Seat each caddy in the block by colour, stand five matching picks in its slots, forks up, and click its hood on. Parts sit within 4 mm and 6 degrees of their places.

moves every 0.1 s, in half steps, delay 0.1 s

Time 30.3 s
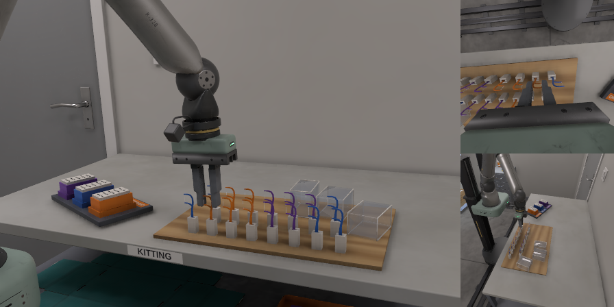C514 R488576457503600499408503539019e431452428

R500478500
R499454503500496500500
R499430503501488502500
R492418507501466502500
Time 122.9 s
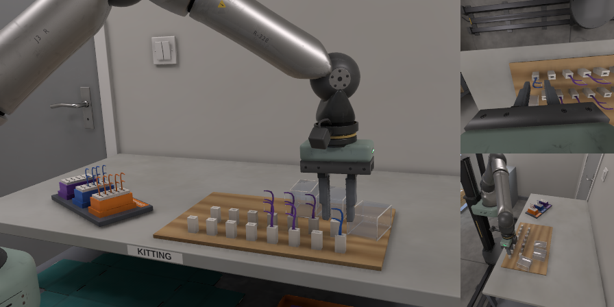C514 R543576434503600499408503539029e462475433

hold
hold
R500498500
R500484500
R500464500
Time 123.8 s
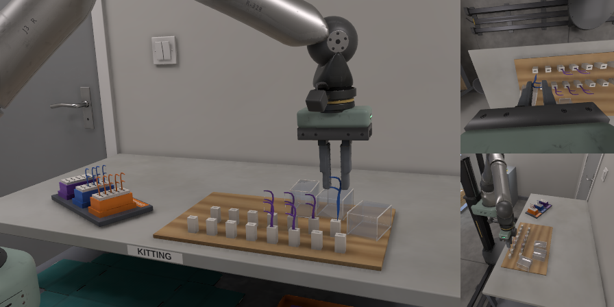C514 R542560435503600499407503537018e457469431

R423436542498456501500
R405462550501438502500
R398482555501430504500
R395496556499428503500
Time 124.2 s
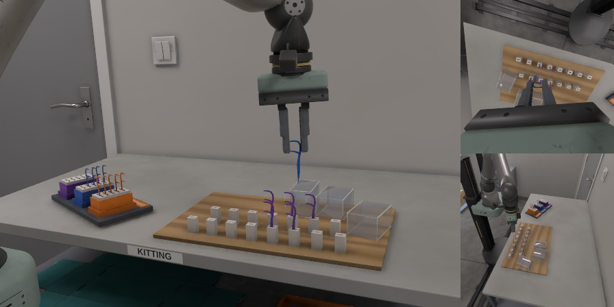C514 R524548444503600500400503500018e442457428

R393502557499430503500
R393500557499430503500
R396500555499430503500
R395500556499430503500
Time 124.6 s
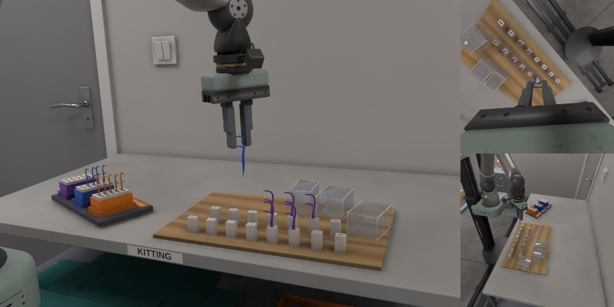C514 R500548457502600500414502448018e427449424

R395500556499430503500
R395500556499430503500
R395500556499430503500
R395500556499430503500
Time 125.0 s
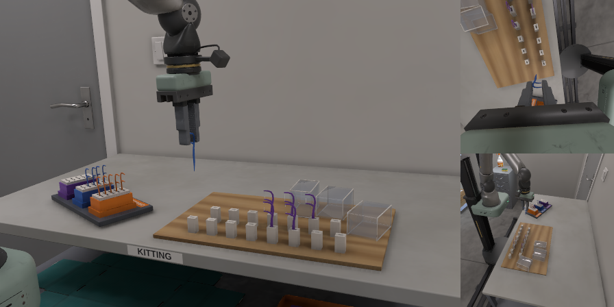C514 R477548469501600500454500411018e415445421

R395500556499430503500
R395500556499430503500
R394500554499430503500
R396500555498430501500
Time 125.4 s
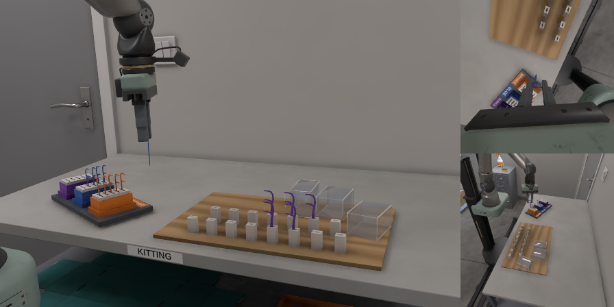C514 R453548481500600499506499400018e408443418

R396500555498430501500
R395502556500432500500
R398504555500444500500
R403510551498458501500
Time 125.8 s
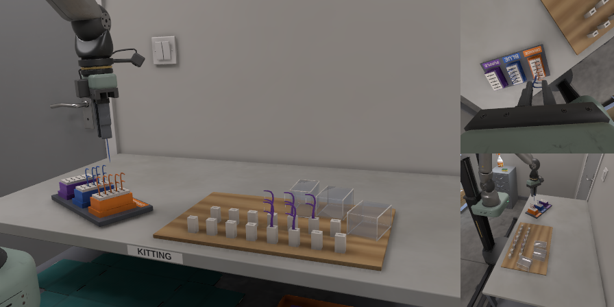C514 R430548493502600498556498417018e404443420

R422526542499478503500
R443538531501494502500
R470546517
R489548506
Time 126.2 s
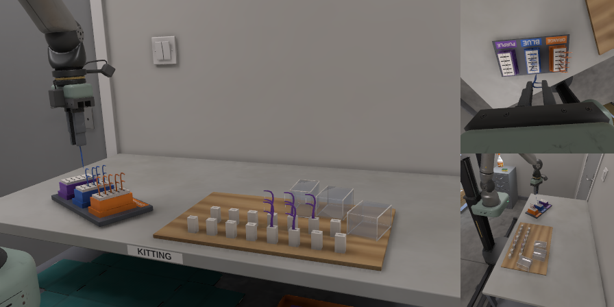C514 R414554501501600498567497426018e404445427

R498542501
R499530498e513506514
R502516499
hold
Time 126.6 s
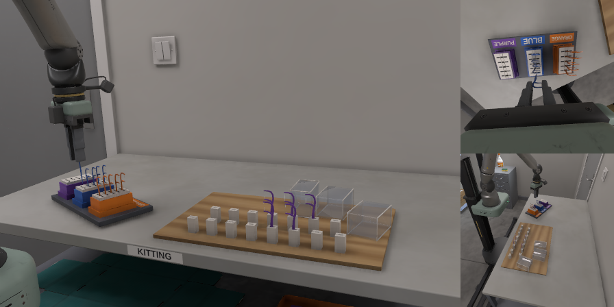C514 R414562501501600498567498426018e406446432

R500502500
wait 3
R498500501
R499504503
R499508503500502500500
